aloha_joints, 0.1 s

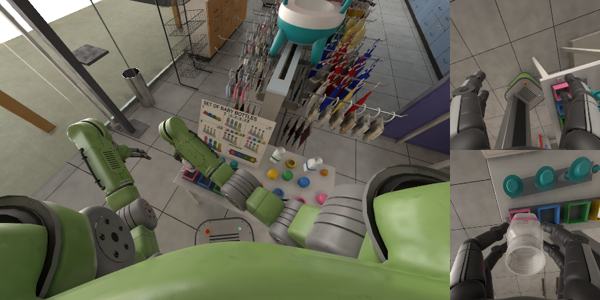R joints -44 9 53 42 132 131 -60, 437 147 173, -1 -1 -100, -56 -83 1, 48, tips 19 -32 146, 18 33 146, -18 33 146, -18 -32 146. L joints 31 -28 86 52 124 143 -135, 412 394 215, 0 0 -100, 67 -75 1, 126, tips 18 74 147, 18 -74 147, -18 -74 147, -18 74 147. Torso joints 756. Base. Camera 99 -2 845, 50 -4 -87, -8 -100 0
[0.538, -0.481, 1.497, 0.913, 2.171, 2.491, -2.354, 1.00, 0.018, 0.074, 0.147, 0.018, -0.074, 0.147, -0.018, -0.074, 0.147, -0.018, 0.074, 0.147, -0.770, 0.156, 0.926, 0.726, 2.300, 2.292, -1.039, 0.38, 0.019, -0.032, 0.146, 0.018, 0.033, 0.146, -0.018, 0.033, 0.146, -0.018, -0.032, 0.146, 0.756, 0.000, 0.000, 0.000]

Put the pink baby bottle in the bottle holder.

[0.541, -0.483, 1.502, 0.911, 2.165, 2.490, -2.360, 1.00, 0.018, 0.074, 0.147, 0.018, -0.074, 0.147, -0.018, -0.074, 0.147, -0.018, 0.074, 0.147, -0.798, 0.203, 0.797, 0.735, 2.396, 2.146, -0.988, 0.27, 0.019, -0.019, 0.143, 0.018, 0.013, 0.142, -0.018, 0.013, 0.142, -0.018, -0.012, 0.141, 0.756, 0.000, 0.000, 0.000]
